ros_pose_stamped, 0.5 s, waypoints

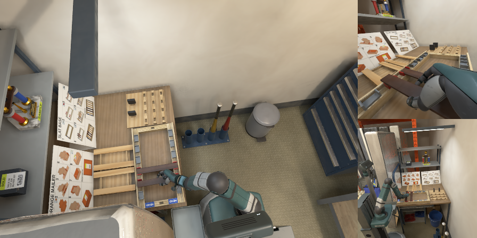R 308 477 80, -18 72 -66, 97 24 -1, 20, tips 15 23 124, 15 71 125, 7 45 63. Base. Camera 23 342 1640, 40 -3 -91, -15 -99 -3
pose: {position: {x: 0.3081, y: 0.4769, z: 0.0798}, orientation: {x: -0.564, y: -0.717, z: -0.250, w: 0.325}}
gripper: {position: 0.0202}
thumb: {thumb_x: 0.0151, thumb_y: 0.0228, thumb_z: 0.1242}
index: {index_x: 0.0149, index_y: 0.0714, index_z: 0.1251}
middle: {middle_x: 0.0067, middle_y: 0.0447, middle_z: 0.0626}
base: {forward: 0.0000, left: 0.0000, turn_left: 0.000}

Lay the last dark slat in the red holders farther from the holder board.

pose: {position: {x: 0.3058, y: 0.4768, z: 0.0808}, orientation: {x: -0.564, y: -0.717, z: -0.250, w: 0.324}}
gripper: {position: 0.0053}
thumb: {thumb_x: 0.0170, thumb_y: 0.0405, thumb_z: 0.1202}
index: {index_x: 0.0181, index_y: 0.0528, index_z: 0.1203}
base: {forward: 0.0096, left: 0.0000, turn_left: 0.002}
